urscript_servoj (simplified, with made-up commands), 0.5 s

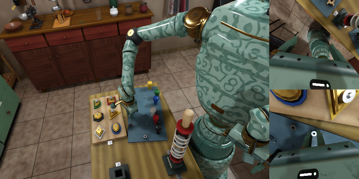R joints 60 61 -96 98 84 -67 67, 379 -353 25, -1 0 -100, -6 -100 0, 17. L joints 90 45 -104 142 102 -99 130, 282 157 220, 4 0 -100, 0 -100 0, 110. Torso joints 384. Base. Camera 687 140 810, -42 -58 -70, -78 63 -6
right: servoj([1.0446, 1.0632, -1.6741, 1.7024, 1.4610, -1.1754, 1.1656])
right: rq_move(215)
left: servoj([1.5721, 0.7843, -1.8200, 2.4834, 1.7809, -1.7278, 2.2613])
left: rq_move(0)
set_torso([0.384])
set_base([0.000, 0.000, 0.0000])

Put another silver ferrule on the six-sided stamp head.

right: servoj([1.0851, 1.0955, -1.6599, 1.7451, 1.5098, -1.2322, 1.1712])
right: rq_move(255)
set_base([0.000, 0.000, 0.0001])
